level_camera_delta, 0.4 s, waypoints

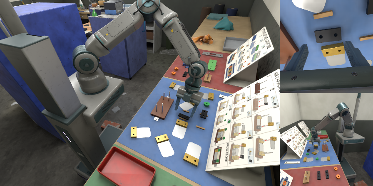R 197 538 463, -17 96 -22, 80 1 -59, 72. Base. Camera 588, -4 66 75, 100 5 0

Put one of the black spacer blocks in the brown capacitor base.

R506509503497493501500
